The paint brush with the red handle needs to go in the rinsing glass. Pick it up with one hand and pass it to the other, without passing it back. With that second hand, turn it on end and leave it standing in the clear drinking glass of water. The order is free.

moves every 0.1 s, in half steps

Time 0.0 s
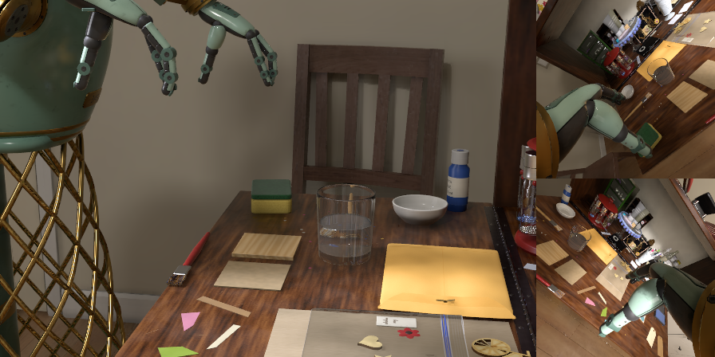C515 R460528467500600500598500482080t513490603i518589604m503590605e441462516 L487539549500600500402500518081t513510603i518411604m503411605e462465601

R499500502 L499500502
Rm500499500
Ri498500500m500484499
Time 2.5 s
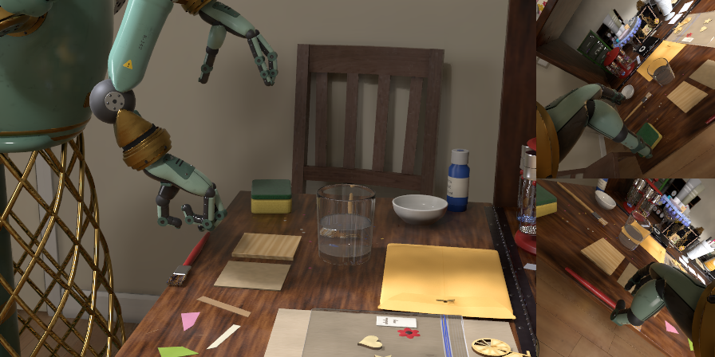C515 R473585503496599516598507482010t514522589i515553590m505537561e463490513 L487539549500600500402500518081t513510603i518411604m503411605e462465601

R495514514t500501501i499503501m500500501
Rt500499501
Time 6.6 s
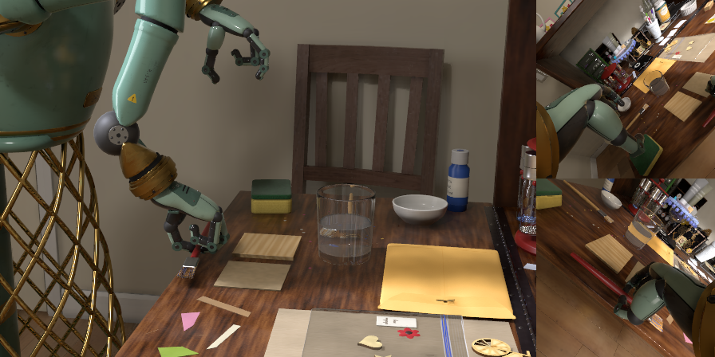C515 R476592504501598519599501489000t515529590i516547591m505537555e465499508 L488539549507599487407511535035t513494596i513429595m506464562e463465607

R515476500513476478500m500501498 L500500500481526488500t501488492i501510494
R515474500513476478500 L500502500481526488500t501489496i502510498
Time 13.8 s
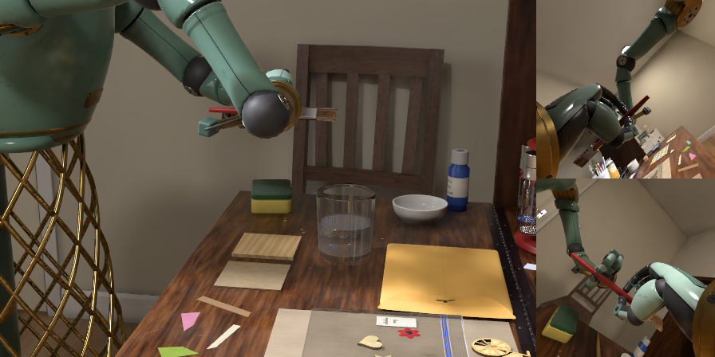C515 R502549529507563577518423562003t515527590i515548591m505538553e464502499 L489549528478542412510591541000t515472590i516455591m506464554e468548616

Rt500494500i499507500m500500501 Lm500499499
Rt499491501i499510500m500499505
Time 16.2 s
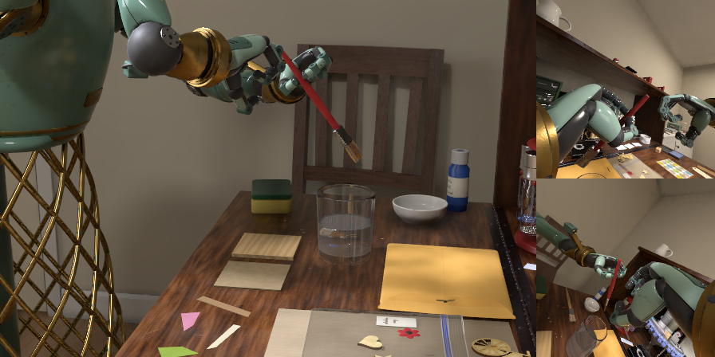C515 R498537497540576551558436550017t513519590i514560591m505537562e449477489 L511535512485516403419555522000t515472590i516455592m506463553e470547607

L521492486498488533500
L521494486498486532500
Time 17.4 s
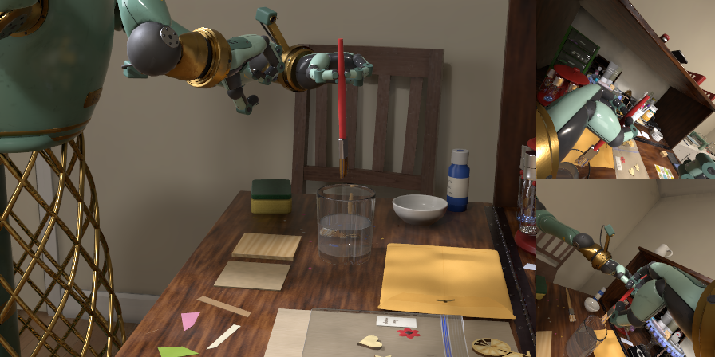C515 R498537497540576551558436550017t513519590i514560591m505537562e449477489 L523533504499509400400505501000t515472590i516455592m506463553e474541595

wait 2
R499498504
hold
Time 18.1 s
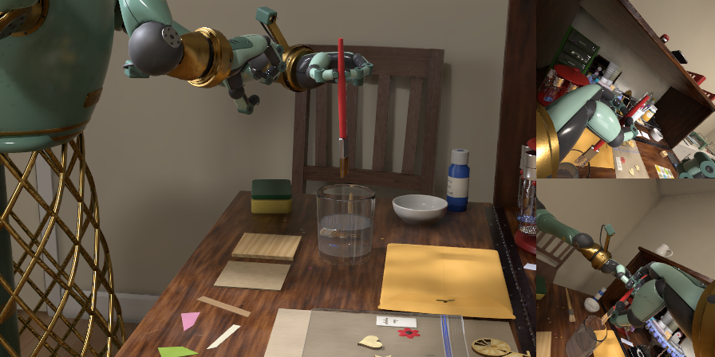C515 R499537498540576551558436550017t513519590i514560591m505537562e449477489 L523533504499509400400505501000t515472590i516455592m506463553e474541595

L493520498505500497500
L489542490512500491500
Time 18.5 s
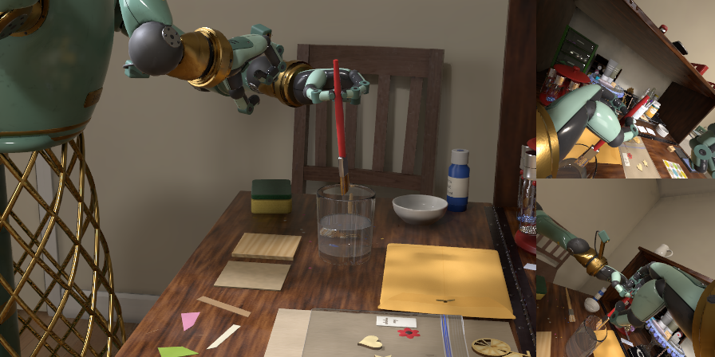C515 R499537498540576551558436550017t513519590i514560591m505537562e449477489 L522541501500517401401511502000t515472590i516455592m506463553e472543593

L484560485523500484500
L484562487523500484500
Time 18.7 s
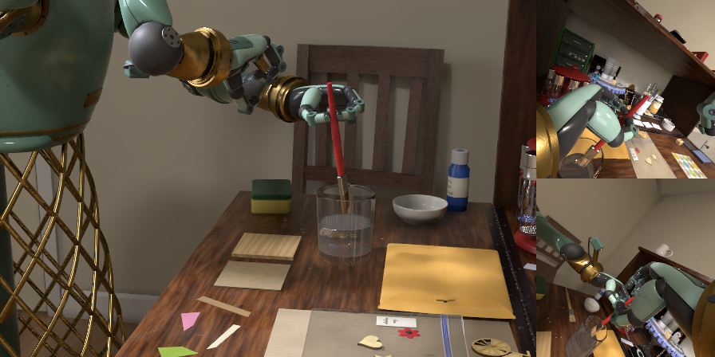C515 R499537498540576551558436550017t513519590i514560591m505537562e449477489 L520546500501523403401515503000t515472590i516455592m506463553e470544591

L487560489521500486500
L490556492519500487500
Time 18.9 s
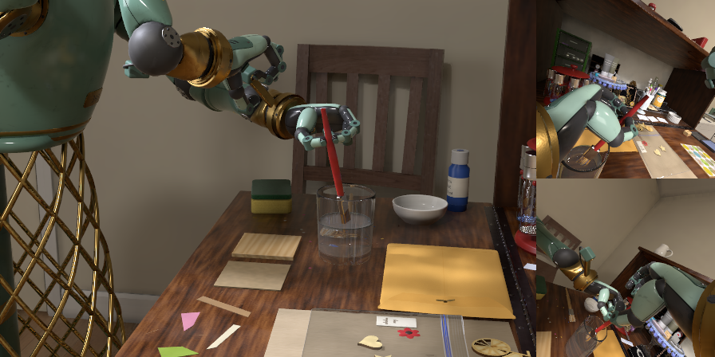C515 R499537498540576551558436550017t513519590i514560591m505537562e449477489 L519555498503533406403522505000t515472590i516455592m506463553e468546588

L491544496516500490500
L491534498511500493500
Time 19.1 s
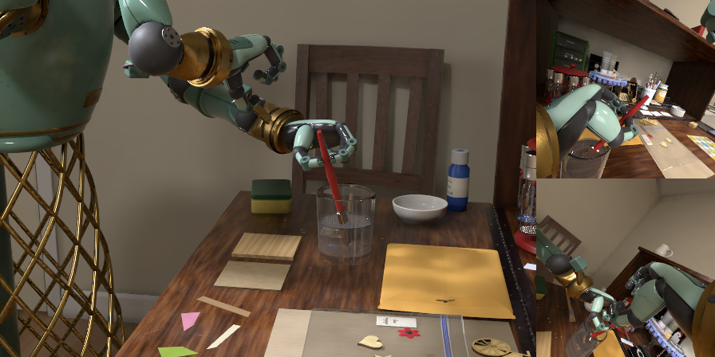C515 R499537498540576551558436550017t513519590i514560591m505537562e449477489 L518561497504539408404526506000t515472590i516455592m506463553e466547586

L494518501505500497500
hold
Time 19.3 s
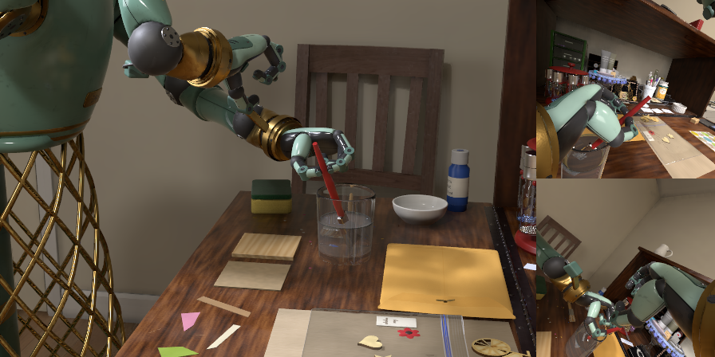C515 R499537498540576551558436550017t513519590i514560591m505537562e449477489 L518563496505540409404527507000t515472590i516455592m506463553e465547585

hold
hold
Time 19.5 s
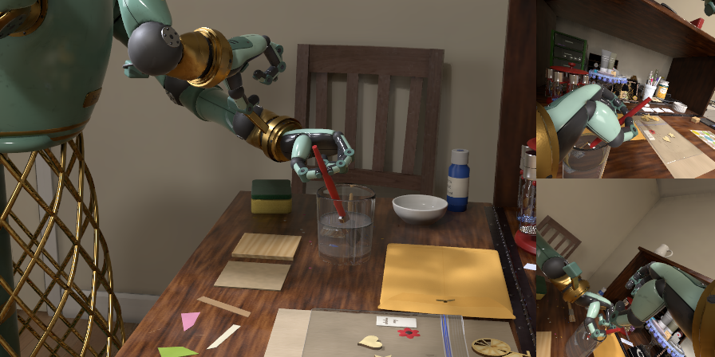C515 R499537498540576551558436550017t513519590i514560591m505537562e449477490 L518563497505541409404527507000t515472590i516455592m506463553e465547585

hold
hold
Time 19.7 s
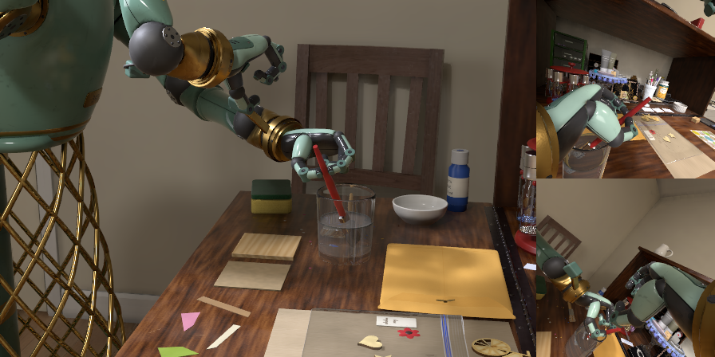C515 R499537498540576551558436550017t513519590i514560591m505537562e449477489 L518563497505541409404527507000t515472590i516455592m506463553e465547585

R497498503 Lt500497499i501503498
Lt501500500i500501500
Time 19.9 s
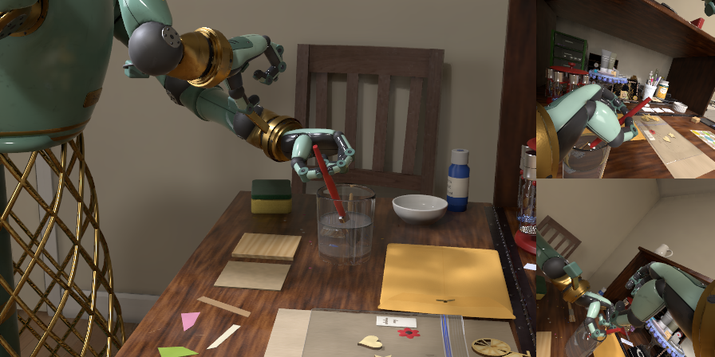C515 R499537498540576551558436550017t513519590i514560591m505537562e449477490 L518563497505541409404527507001t515472590i516455592m506463553e465547585

Lt500502500i500499500
Lt500503500i499497500
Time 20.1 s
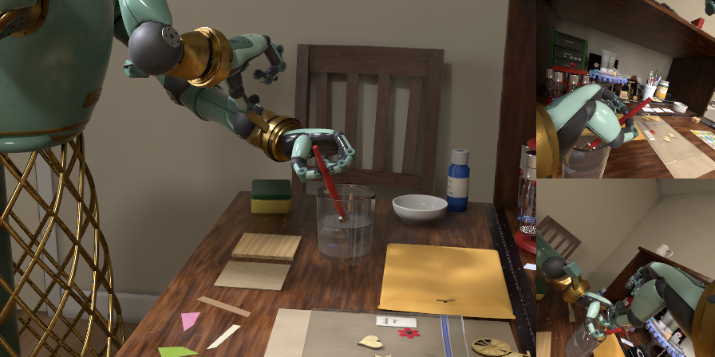C515 R499536498540576551558436550017t513519590i514560591m505537562e449477490 L518563497505541409404527507003t515474590i516454592m506463553e465547585

Lt500504500i500496499
Lt499508501i498489499m500500502
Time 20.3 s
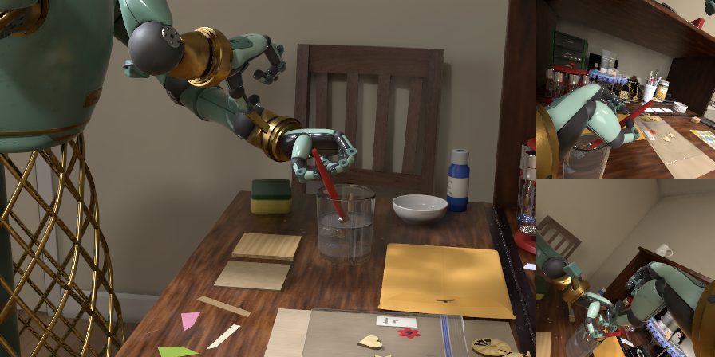C515 R499536498540576551558436550017t513519590i514560591m505537562e449477490 L518563497505541409404527507007t515476590i515451591m506463553e465547585

Lt499509500i499487500m500500505
Lt499505500i499490500
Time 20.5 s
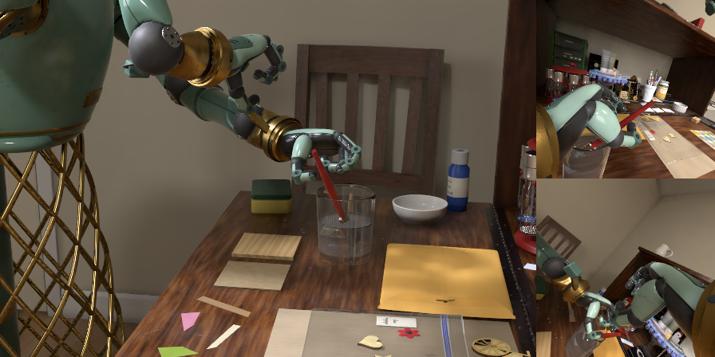C515 R499536498540576551558436550017t513519590i514560591m505537562e449477490 L518563497505541409404527507017t514482591i514442591m506463556e465547585

Lm500500505
Lm499500504
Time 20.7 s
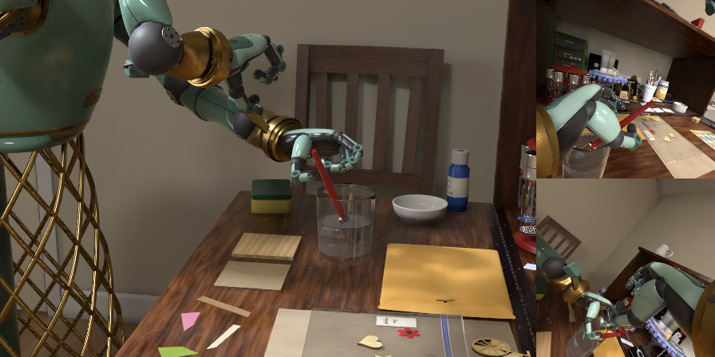C515 R499536498540576551558436550017t513519590i514560591m505537562e449477490 L518563497505541409404527507019t514482590i514439591m506463559e465547585

L497490513m499501504
L494480532
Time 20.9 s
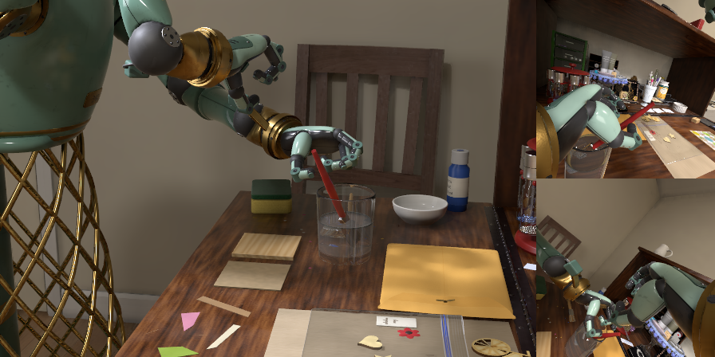C515 R499536498540576551558436550017t513519590i514560591m505537562e449477490 L518562498505541409404527507019t514482590i514439591m505464562e465547587

L485468549m500500501
L473456558
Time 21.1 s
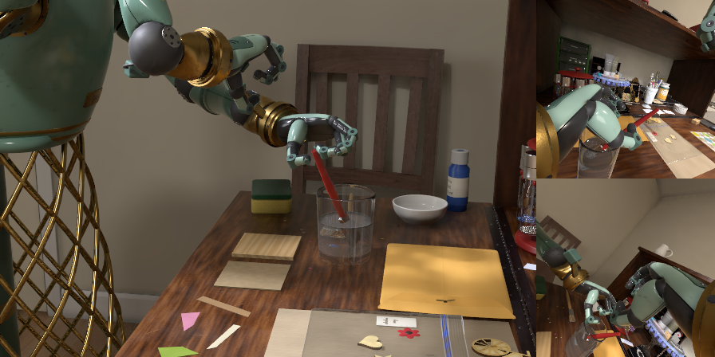C515 R499536498540576551558436550017t513519590i514560591m505537562e449477490 L516558504505541409404527507019t514482590i514439591m505464562e468548594

L463446557e515498566
L452440549
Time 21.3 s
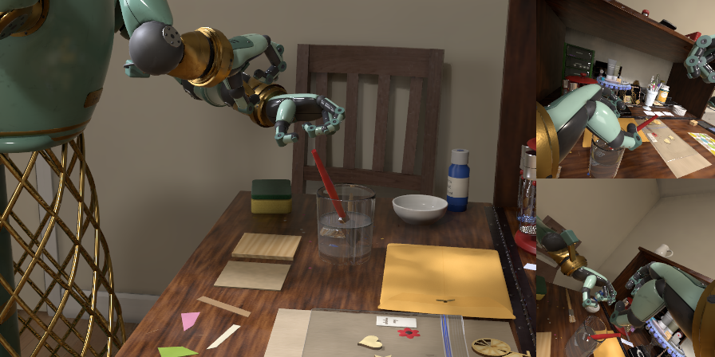C515 R499536498540576551558436550017t513519590i514560591m505537562e449477490 L512552510505541409404527506019t514482590i514439591m505463562e470548602

L450440537
L453446528
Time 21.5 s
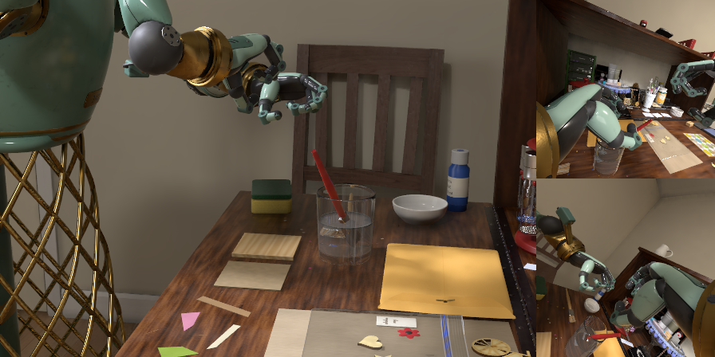C515 R499536498540576551558436550017t513519590i514560591m505537562e449477489 L508547513505541409404527506019t514482590i514439591m505463562e471547608

L467462518
L484482508
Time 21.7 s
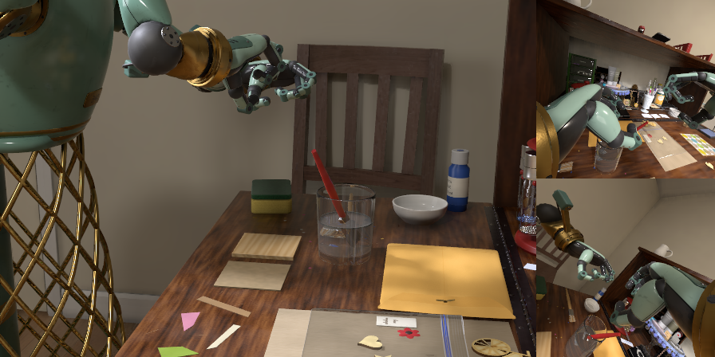C515 R498536498540576551558436550017t513519590i514560591m505537562e449477489 L503542516505541409404527507019t514482590i514439591m505463562e471545610

hold
L499498502
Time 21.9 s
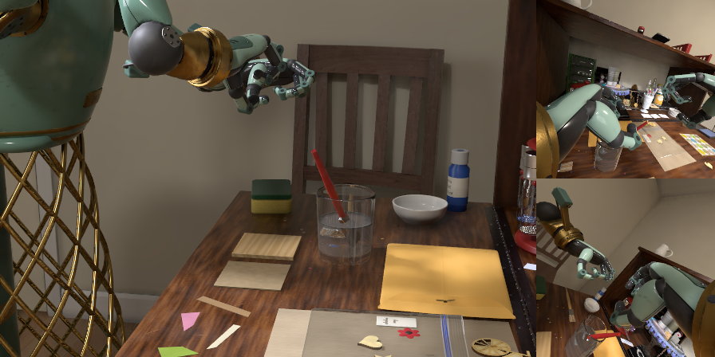C515 R499536498540576551558436550017t513519590i514560591m505537562e449477489 L503542515505541409404527507019t514482590i514439591m505463562e472545610

hold
hold
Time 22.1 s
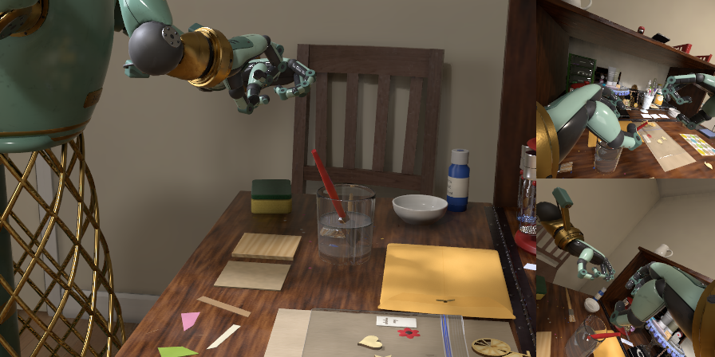C515 R499536498540576551558436550017t513519590i514560591m505537562e449477489 L503542516505541409404527507019t514482590i514439591m505463562e472545610

hold
hold
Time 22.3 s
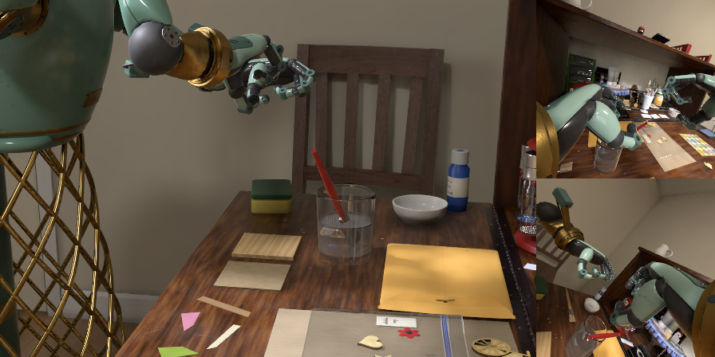C515 R499536498540576551558436550017t513519590i514560591m505537562e449477489 L503542516505541409404527507019t514482590i514439591m505463562e472545610

hold
L499500502
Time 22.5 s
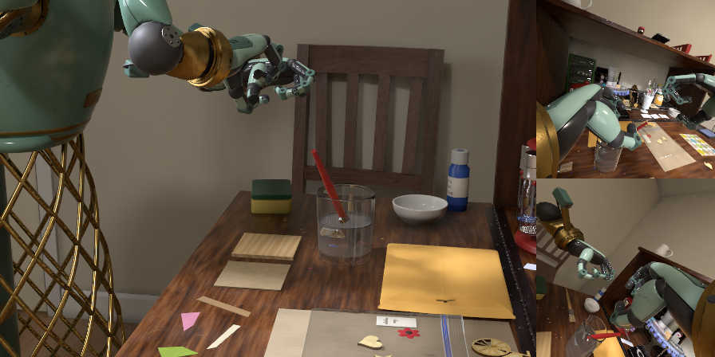C515 R499536498540576551558436550017t513519590i514560591m505537562e449477489 L503542516505541409404527507019t514482590i514439591m505463562e472545610

hold
